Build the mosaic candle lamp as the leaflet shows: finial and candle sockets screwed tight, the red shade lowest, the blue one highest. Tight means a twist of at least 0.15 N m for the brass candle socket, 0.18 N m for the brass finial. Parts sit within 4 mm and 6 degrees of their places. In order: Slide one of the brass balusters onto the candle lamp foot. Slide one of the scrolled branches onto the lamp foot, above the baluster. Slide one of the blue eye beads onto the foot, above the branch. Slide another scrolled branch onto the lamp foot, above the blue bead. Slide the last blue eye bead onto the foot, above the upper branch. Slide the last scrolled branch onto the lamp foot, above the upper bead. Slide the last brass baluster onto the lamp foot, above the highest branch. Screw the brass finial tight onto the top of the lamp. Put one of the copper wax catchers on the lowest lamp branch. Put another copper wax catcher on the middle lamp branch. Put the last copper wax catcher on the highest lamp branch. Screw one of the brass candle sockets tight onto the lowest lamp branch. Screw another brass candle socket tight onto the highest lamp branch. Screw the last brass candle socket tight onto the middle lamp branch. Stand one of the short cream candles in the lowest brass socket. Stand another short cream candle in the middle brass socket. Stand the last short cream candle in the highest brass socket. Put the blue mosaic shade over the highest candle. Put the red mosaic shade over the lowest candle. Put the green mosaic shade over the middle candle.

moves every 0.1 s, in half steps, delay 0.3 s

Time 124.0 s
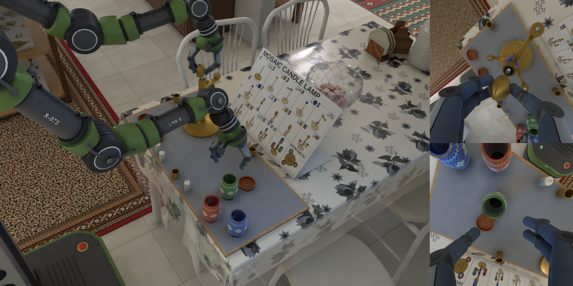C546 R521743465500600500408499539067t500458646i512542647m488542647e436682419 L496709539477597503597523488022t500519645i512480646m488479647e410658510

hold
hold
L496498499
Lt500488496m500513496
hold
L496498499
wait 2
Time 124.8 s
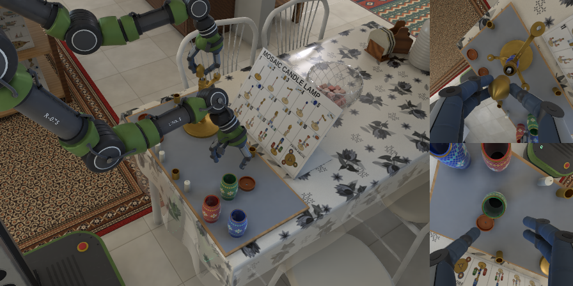C546 R521743465500600500408499539067t500458646i512542647m488542647e436682419 L496709539477597503597523488022t500519645i512480646m488480647e409659510

B497500500
B491500500
B488500500
B491500500
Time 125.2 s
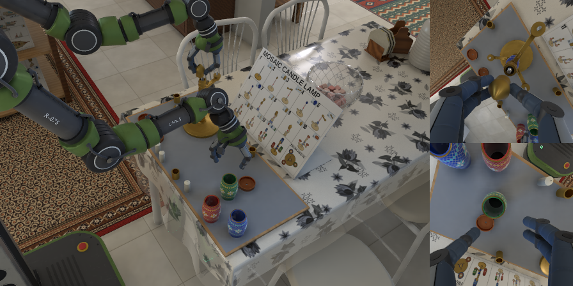C546 R521743465499600500408499539067t500458646i512542647m488542647e436682419 L495709539477597503597523488022t500519645i512480646m488480646e409659510

hold
hold
hold
hold
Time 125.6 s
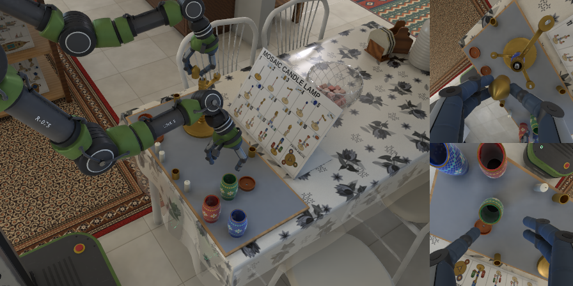C546 R517742463500600501408500539067t500458646i512542647m488542647e433682417 L491708536478597503597522488022t500519645i512480646m488480646e406659508

hold
hold
hold
hold
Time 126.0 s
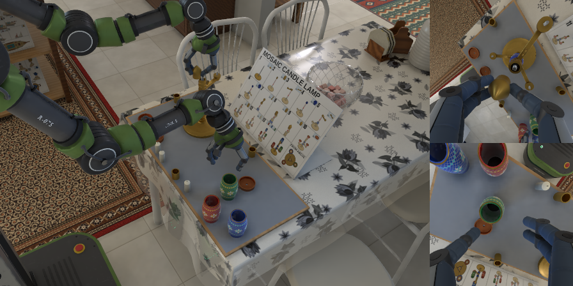C546 R519743464499600500408499539067t500458646i512542647m488542647e433681417 L493709537477597503597523488022t500519645i512480646m488480646e406659508

hold
hold
L507500505
L513498510
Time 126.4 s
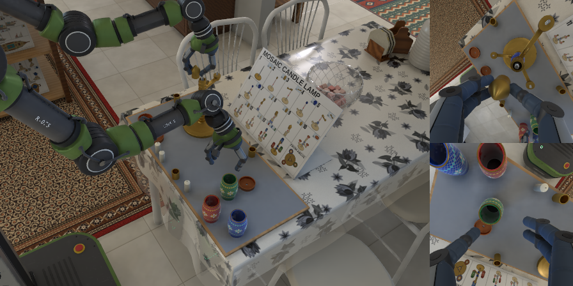C546 R518743463500600500408499539067t500458646i512542647m488542647e433682417 L492709537478597503597523488022t500519645i512480646m488480646e406659508

L517498512
L515498512
L509498507
hold
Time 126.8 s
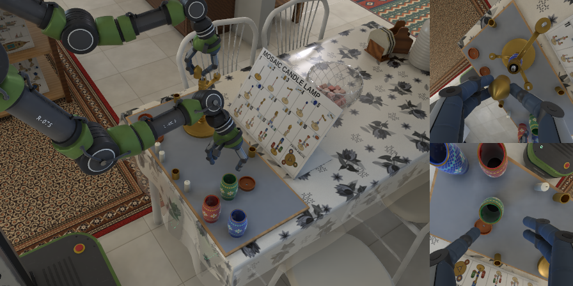C546 R518743463499600500408499539067t500458646i512542647m488542647e433682417 L494709538477597503597523488022t500519645i512480646m488480646e407657509

hold
hold
L503502510
L507504521498500500500
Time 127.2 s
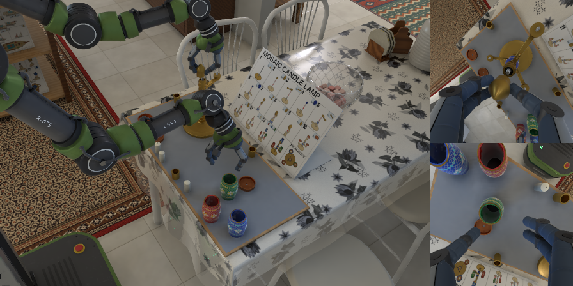C546 R518743463499600500408499539067t500458646i512542647m488542647e433682417 L496709539477597503597523488022t500519645i512480646m488480646e410654510

L507506521
L502508512
L499510504500500500500
L498508500
L496508498
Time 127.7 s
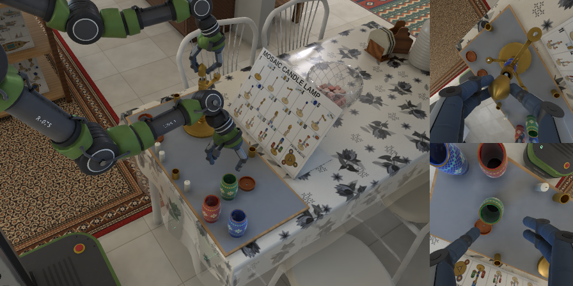C546 R518743463500600500408499539067t500458646i512542647m488542647e433682417 L497710542477597502597523488022t500519645i512480646m488480646e412651512

L496508498
L496508498
L496508499
L496508499
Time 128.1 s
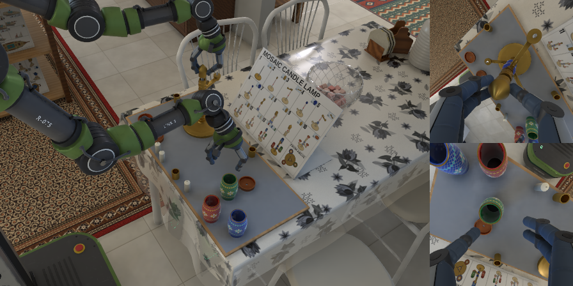C546 R518743463500600500408499539067t500458646i512542647m488542647e433682417 L498712543477597502597523488022t500519645i512480646m488480646e412650512

L496508499
hold
hold
L496500499
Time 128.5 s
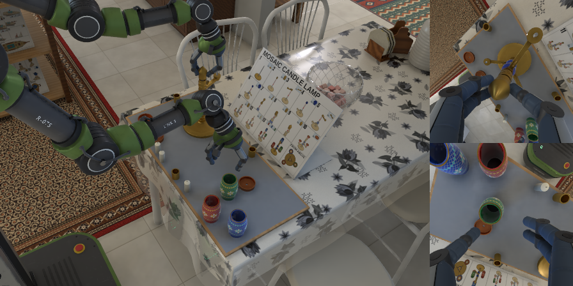C546 R518743463500600500408499539067t500458646i512542647m488542647e433682417 L498714543477597502597523488022t500519645i512480646m488480646e412650512

hold
hold
L496500498500530500500
L497500496502564502500
L495500495501600504500
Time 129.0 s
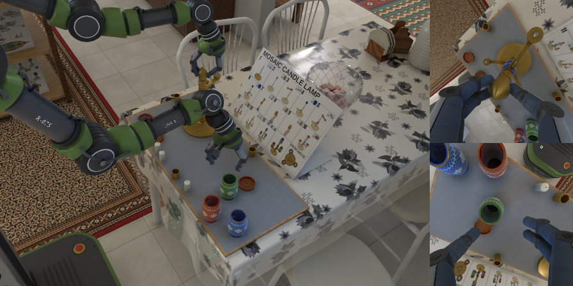C546 R518743463500600500408499539067t500458646i512542647m488542647e433682417 L498715543477597502597523488022t500519645i512480646m488480646e412649512

L493500493503618504500
L493500493503630504500
L491498495504634502500
R496498499 L490498497502634502500
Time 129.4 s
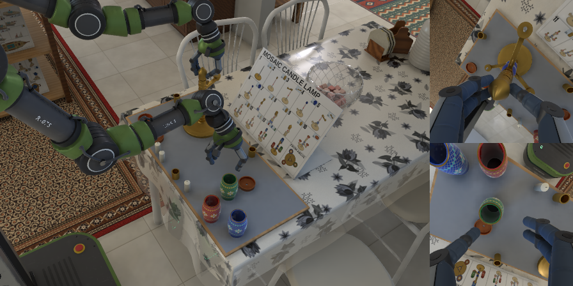C546 R518743463500600500408499539067t500458646i512542647m488542647e433682417 L498715542478597510588524458022t500519645i512480646m488480646e414647513

L490498499500634500500
L490498499500634500500
L490498501500634500500
L490498503500634502500
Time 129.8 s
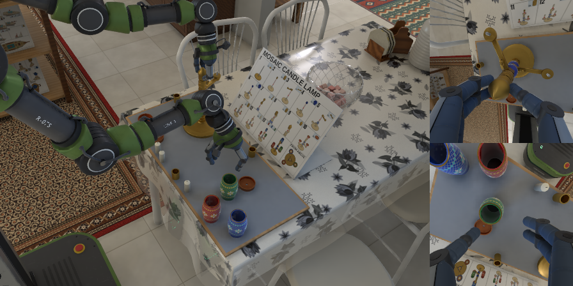C546 R518743463500600500408499539067t500458646i512542647m488542647e433682417 L497715542492596526531527409022t500519645i512480646m488480647e416644513

L492498503500634502500
L491498505502634500500
L493498505502634500500
L495498505502634500500
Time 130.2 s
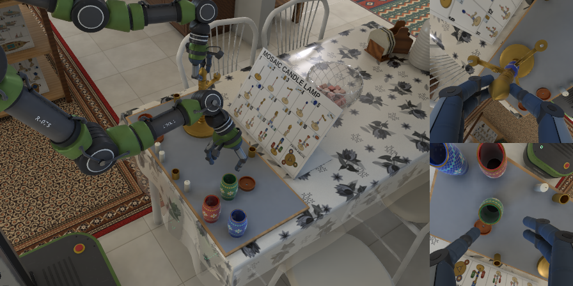C546 R518743463500600500408499539067t500458646i512542647m488542647e433682417 L496715542514596524454527415022t500519645i512480646m488480647e417642513

L495498505502634500500
L497498506502634500500
L499498506502634498500
L501498504502634498500
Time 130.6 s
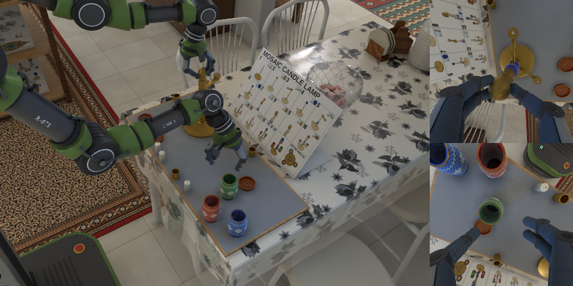C546 R518743463500600500408499539067t500458646i512542647m488542647e433682417 L496715542527596506407527475022t500519645i512481646m488480647e418640513

L501498504500636498500
L502498502502636498500
L504498501502634498500
L504498501502634498500
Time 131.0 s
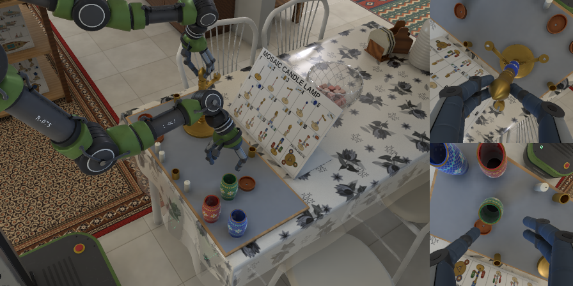C546 R518743463500600500408499539067t500458646i512542647m488542647e433682417 L496715543523596484419528551022t500519645i512481646m488480647e417641513

L504498499500634498500
L504498497500634498500
L502498496499634496500
L503498494499634496500
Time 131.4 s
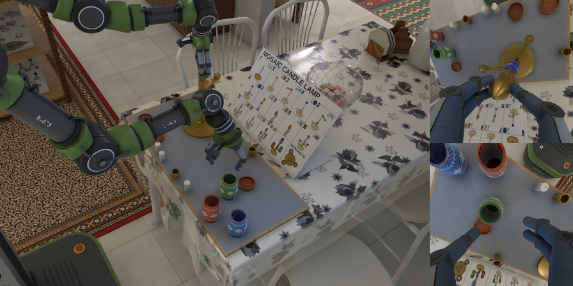C546 R518743463500600500408499539067t500458646i512542647m488542647e433682417 L497715543504596472482528594022t500519645i512480646m488480647e417643513

L503498494498626498500
L501498494500588498500
L499498496500546498500
hold
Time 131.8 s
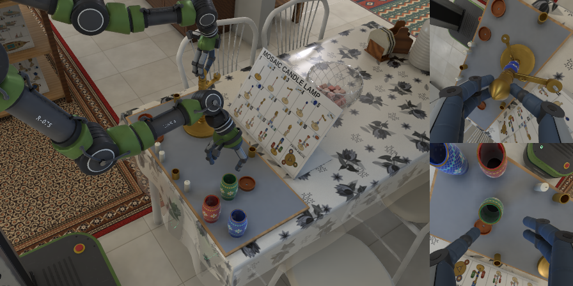C546 R518743463500600500408499539067t500458646i512542647m488542647e433682417 L497715543482596477557529577022t500519645i512481646m488480647e416644512

hold
hold
hold
Lt500489496i500509497m500511495
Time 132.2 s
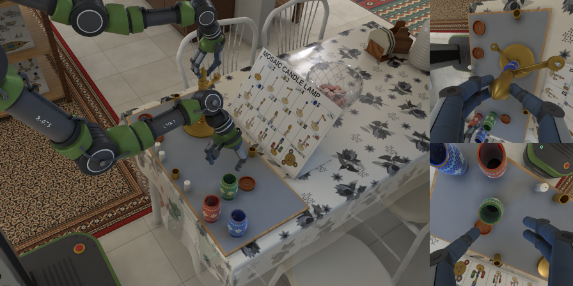C546 R518743463500600500408499539067t500458646i512542647m488542647e433682417 L498715543476596487583528549022t500519645i512480646m488480647e415645512

L496498498498494500500t500495499i500504499m500505498
L496498499498468500500t500501500i500499500m500499500
L494496499500436500500t500502500i500498500m500499500
L492496501500404502500t500503500i500497500m500498500
L490496501500382502500t500504500i500497500m500497500
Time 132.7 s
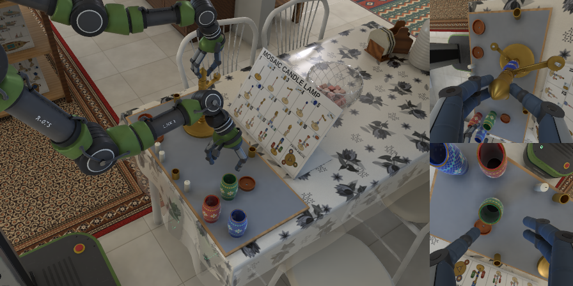C546 R518743463500600500408499539067t500458646i512542647m488542647e433682417 L498715543477596485582528551023t500519645i512480647m488479646e415645512

L490494503502372500500t500506500i500495500m500495500
L490494501502368500500t500507500i500496500
L490496501502368500500t500504500
R498498500 L490496499502366502500i500499500
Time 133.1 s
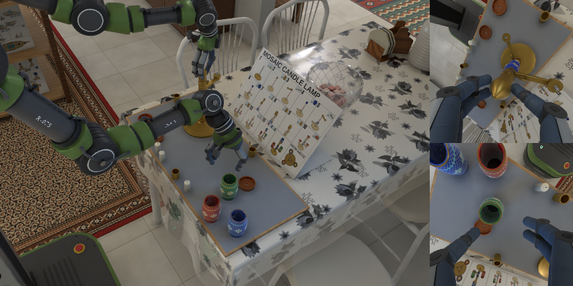C546 R518743463499600500408499539067t500458646i512542647m488542647e433682417 L497715543488596474539529587030t500524645i512476647m488477647e416644512

L490498499502366502500
L490498497502366502500
L491496495500368500500
L491496495500368500500
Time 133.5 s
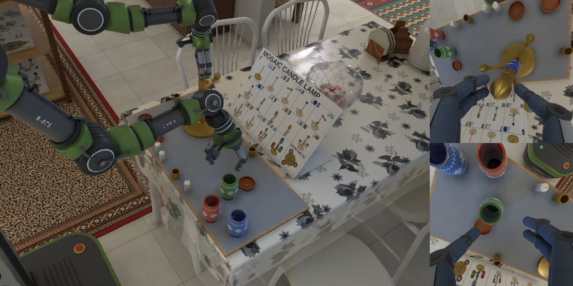C546 R518743463500600500408499539067t500458646i512542647m488542647e433682417 L497715543511596474463528589038t500529645i512473647m488473647e416644512

L491496493500368500500
L493498493500366502500
L493498493500366502500
L495496495500366502500
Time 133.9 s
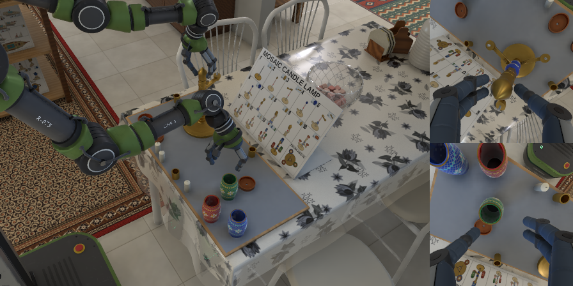C546 R518743463500600500408499539067t500458646i512542647m488542647e433682417 L497715543526596490410528534038t500529645i512473647m488473647e417642513

L495496495500368500500
L497496496500368500500
L499498494500368500500
L499498496498366500500
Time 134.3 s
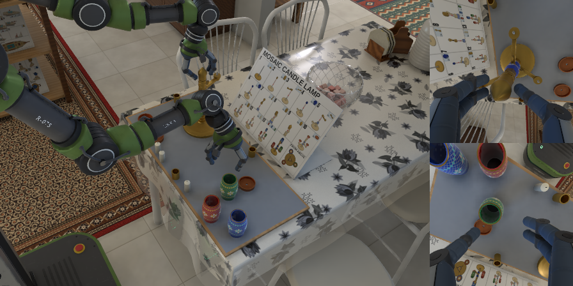C546 R518743463500600500408499539067t500458646i512542647m488542647e433682417 L497715542524596513414527457038t500529645i512473647m488473647e418641513

L501498496498366500500
L500498498498366500500
L500498498500368500500
L500498500500368498500
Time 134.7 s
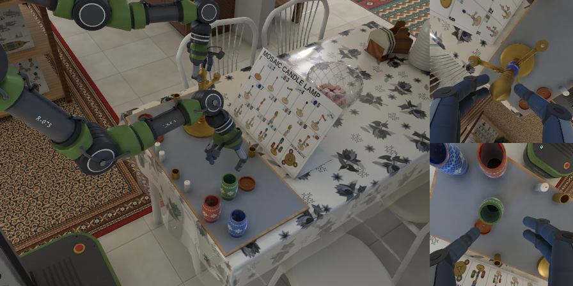C546 R518743463500600500408499539067t500458646i512542647m488542647e433682417 L497715542507596527472528408038t500529645i512473647m488473647e417641513

L500498500500368498500
L500498502500366498500
L499496504500366500500
L500496502500374500500
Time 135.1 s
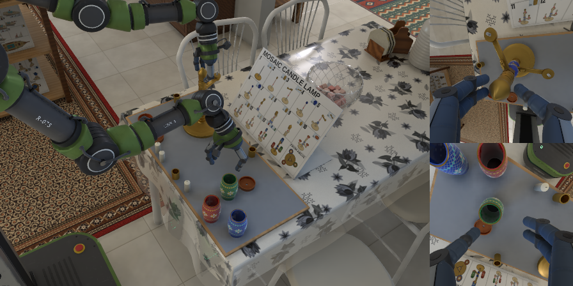C546 R518743463500600500408499539067t500458646i512542647m488542647e433682417 L498715542485596524548528417038t500529645i512473647m488473647e417642513

L498498500500414498500
L498498498502456498500
hold
hold
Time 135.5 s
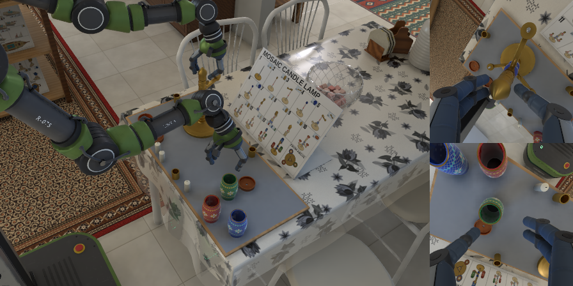C546 R518743463500600500408499539067t500458646i512542647m488542647e433682417 L498714543472596506593528476038t500529645i512473647m488473647e416643513

L494498499
Lt500496500i500505500m500504500
Lt500495500m500505500
Lt500495500i500505500m500505500
Lt500495500i500505500m500505500
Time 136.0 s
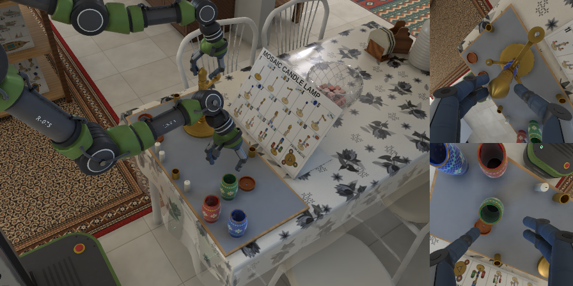C546 R518743463500600500408499539067t500458646i512542647m488542647e433682417 L498715542472596504595528487038t500529645i512473647m488473647e416644513

Lt500495500i500506500m500502500
Lt500495500i500501500m500500499
Lt500499500i500502500m500502500
Lt500495498i500505498m500506498
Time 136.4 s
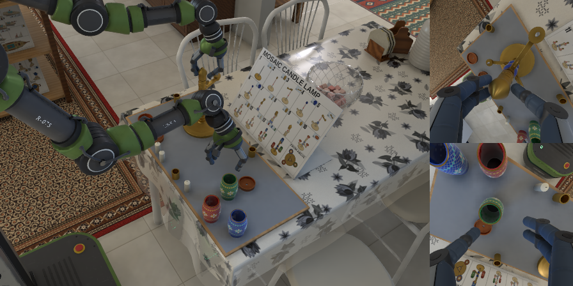C546 R518743463500600500408499539067t500458646i512542647m488542647e433682417 L498715543472596504595528487029t500523645i512477647m488477647e415645513

L496498498500506500500t500491496i500510496m500510497
L494498497500532500500t500488495i500513495m500512496
L495496495500564500500i500512496m500511497
L493496493498596500500
L493496493498616500500
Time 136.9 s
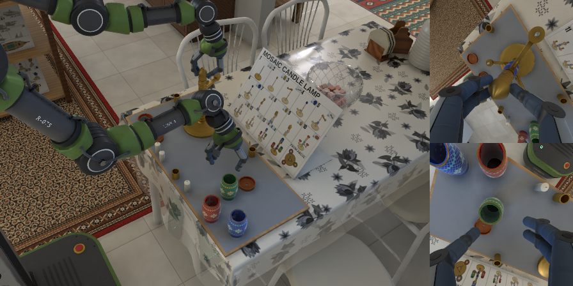C546 R518743463500600500408499539067t500458646i512542647m488542647e433682417 L498715543472596504595528485024t500520645i512479647m488479646e415645513

L493496495498628500500
L491496495498632498500
L491496495498634498500
L490496497498634500500
